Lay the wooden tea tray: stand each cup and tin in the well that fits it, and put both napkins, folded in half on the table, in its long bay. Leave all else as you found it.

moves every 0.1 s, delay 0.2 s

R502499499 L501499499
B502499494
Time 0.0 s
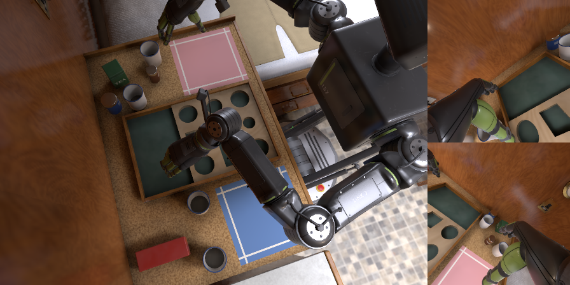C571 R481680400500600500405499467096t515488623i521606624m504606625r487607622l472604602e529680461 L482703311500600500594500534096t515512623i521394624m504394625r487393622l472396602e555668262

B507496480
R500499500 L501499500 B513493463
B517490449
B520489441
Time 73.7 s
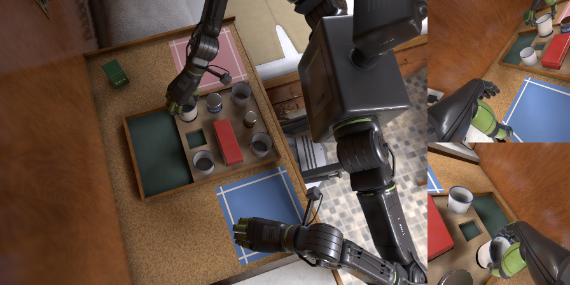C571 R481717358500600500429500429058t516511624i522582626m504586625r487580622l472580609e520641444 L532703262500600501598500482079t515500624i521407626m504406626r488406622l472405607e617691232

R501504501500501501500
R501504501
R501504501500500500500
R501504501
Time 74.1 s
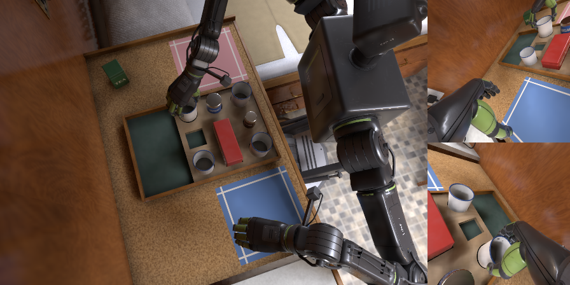C571 R481719358500600500429500430058t516511624i522582626m504586625r487580622l472580609e519642443 L532703262500600501598500482079t515500624i521407626m504406626r488406622l472405607e617691232

R501504501
R501504501
R501504501
R501504501
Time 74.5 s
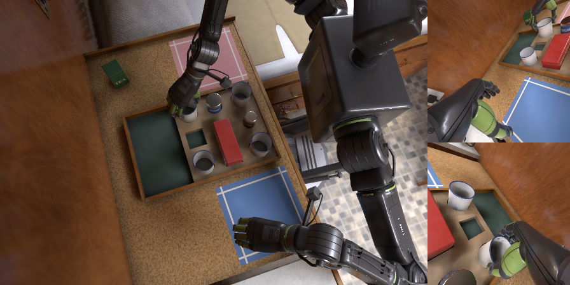C571 R481721358500600500429500430058t516511624i522582626m504586625r487580622l472580609e519643443 L532703262500600501598500482079t515500624i521407626m504406626r488406622l472405607e617691232

R501503501
hold
R500499501
hold
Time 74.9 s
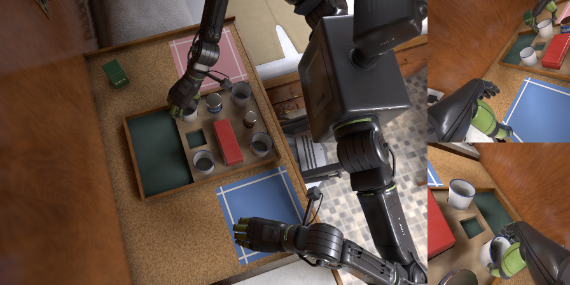C571 R481722358500600500429500430057t516511624i522582626m504586625r487580622l472580609e518644443 L532703262500600501598500482079t515500624i521407626m504406626r488406622l472405607e617691232

hold
R501499501
hold
hold
Rt501515499i499490499m500498501
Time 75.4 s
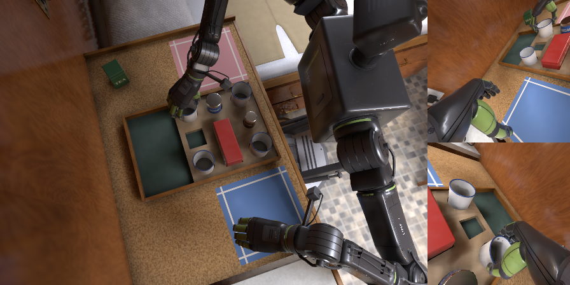C571 R481722358500600500429500430059t516510624i522582626m504586625r487580622l472580609e518644443 L532703262500600501598500482079t515500624i521407626m504406626r488406622l472405607e617691232

Rt500505500i500497500m500499500r500499500
Rt500499500i500501500m500501500r500501500l500501500
Rt500497500i500503500m500503499r500504500l500504500
Rt500495500i500505500m500505500r500506500
Rt500489500i500512500m500509500r500513500l500514498
Rt500491500i500509500m500505501
Rt500495499m500502500
Rt499499500i499500500
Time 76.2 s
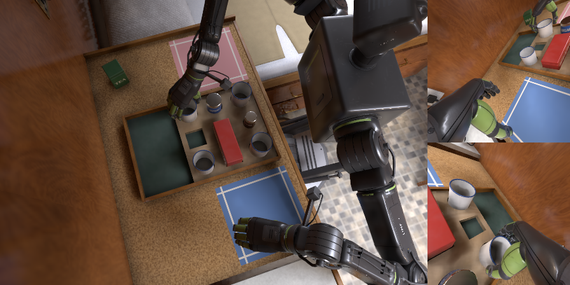C571 R481722358500600500429500430076t516502625i522592626m504593625r487591622l472592608e518644443 L532703262500600501598500482079t515500624i521407626m504406626r488406622l472405607e617691232

hold
R501497501
R501487501t500501500
R498477502
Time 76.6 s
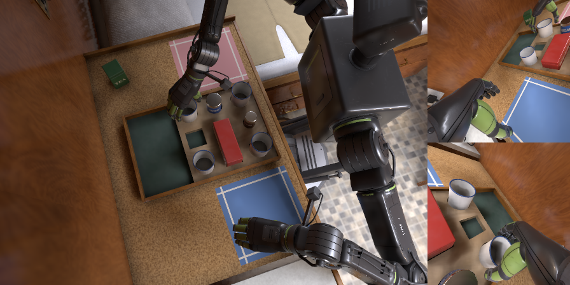C571 R481722358500600500429500430079t515499624i521594626m504594625r487594622l472594607e518644443 L532703262500600501598500482079t515500624i521407626m504406626r488406622l472405607e617691232

R487472509499501501500
R475473517499502501500
R463483524498503502500
R455494529498504503500e500511511
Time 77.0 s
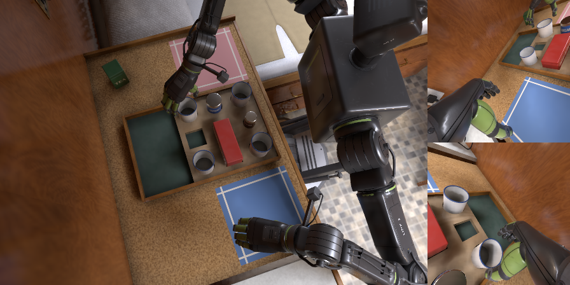C571 R475711361499600499428499431078t515500624i521593626m504594625r487595622l472594607e521641447 L532703262500600501598500482079t515500624i521407626m504406626r488406622l472405607e617691232

R452500530497504503500e498514508
R453500530497504503500
R453500530498504503500
R453499530498504504500
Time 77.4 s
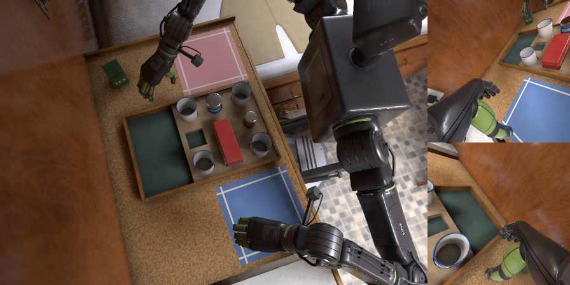C571 R455710373495600496424493435078t515500624i521593626m504594625r487595622l472594607e520647451 L532703262500600501598500482079t515500624i521407626m504406626r488406622l472405607e617691232

R453500530497504504500
R453499530497504504500e491519494
R454499529498504503500
R456498526498504503500
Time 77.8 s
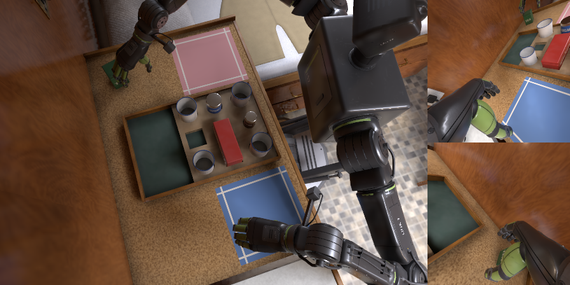C571 R433710386490599492421487440078t515500624i521593626m504594625r487595622l472594607e517657450 L532703262500600501598500482079t515500624i521407626m504406626r488406622l472405607e617691232

R466499521498503503500
R477498515499502503500
R488498509
hold
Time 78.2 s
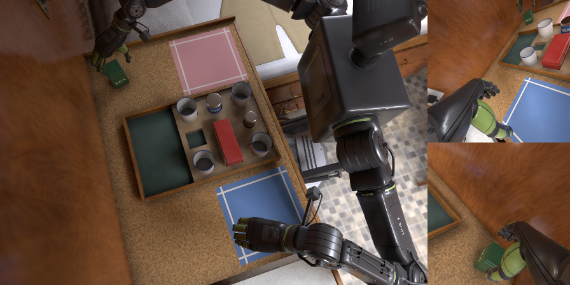C571 R417710395487599490418483445078t515500624i521593626m504594625r487595622l472594607e512665443 L532703262500600501598500482079t515500624i521407626m504406626r488406622l472405607e617691232

hold
hold
R500506502t500503500i500497499m500497500r501496500l500499501
R499514503t500505500i500499500m500498500
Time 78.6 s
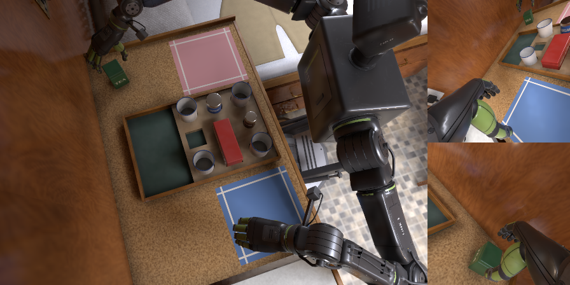C571 R416710396486599490418483445078t515500624i521593626m504594625r487595622l472594607e512665443 L532703262500600501598500482079t515500624i521407626m504406626r488406622l472405607e617691232

R499520503t500503500i500498500m500497500
R500521502499500501500t500506500i500497500m500498500r500499500
R501519501t500499500i500498500m500499500
R501515501t500499500e499507499
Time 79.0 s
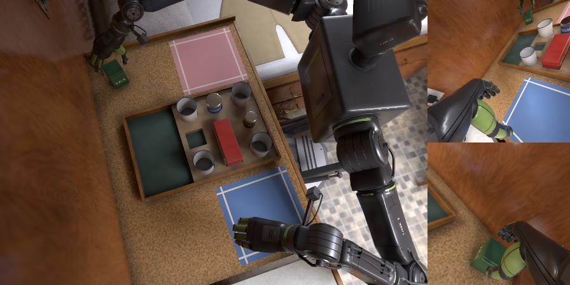C571 R416718396486598490418483445071t515505624i521590626m504591625r488591622l472593608e512670443 L532703262500600501598500482079t515500624i521407626m504406626r488406622l472405607e617691232

R501508501i500501500e499502498
R501502501
hold
hold
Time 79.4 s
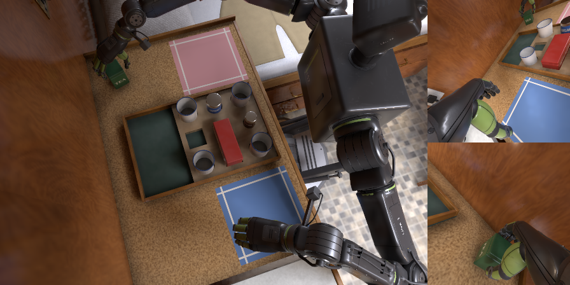C571 R416723396485598490418482445071t515504624i521590626m504590625r488591622l472593608e511671443 L532703262500600501598500482079t515500624i521407626m504406626r488406622l472405607e617691232

Rt500505500i500496500m500495500r500495500l500493501
Rl500491501
Rt500505500i500496500m500495500r500495500
Rt500504500i500495500m500495500r500495500l500494500
Rt500504500m500495500r500495500l500494500
Rt500504500i500495500m500495500r500495500l500494500
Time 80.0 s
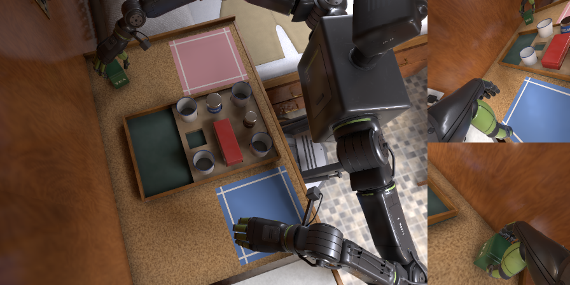C571 R416723396485598490418482445062t515509624i521586625m504585625r488586622l472584609e512671443 L532703262500600501598500482079t515500624i521407626m504406626r488406622l472405607e617691232

Rt500504500i500495500m500499500r500495500l500494500
Rt500501500i501500500r499500500l500501500
Rt500508500i500498500m500498500r500499500
Rt500516498i500494499m500496499r500498500
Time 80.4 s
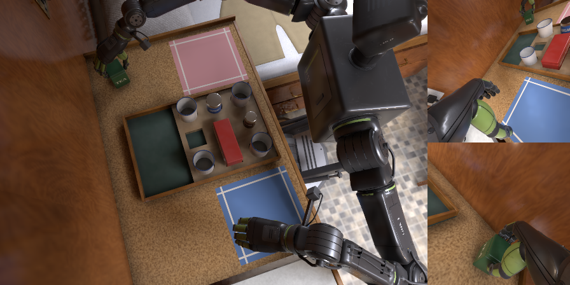C571 R416723396485598490418482445057t515511625i521582626m504582625r487582622l472577609e512671443 L532703262500600501598500482079t515500624i521407626m504406626r488406622l472405607e617691232

Rt501520497i500490499m500495499
hold
R501498500t501519497i500489499m500493499l500498500
hold
Rr500497499
Rt500519497
hold
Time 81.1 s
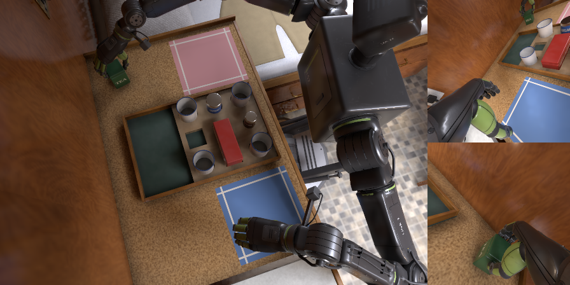C571 R416723396485598490418482445053t516513624i521582625m504581625r487581622l472577609e511671443 L532703262500600501598500482079t515500624i521407626m504406626r488406622l472405607e617691232

R501497501
R502496501
R506490497500501500500
R512483491
R520473485501502500500
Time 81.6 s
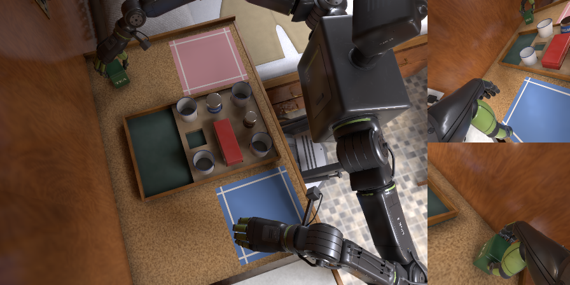C571 R416721396485598490418482445053t516513624i521582625m504581625r487581621l472577609e512670444 L532703262500600501598500482079t515500624i521407626m504406626r488406622l472405607e617691232

R526466481501503499500
R530462478500504499500e511459505
R532465475500504499500
R535471472501504499500
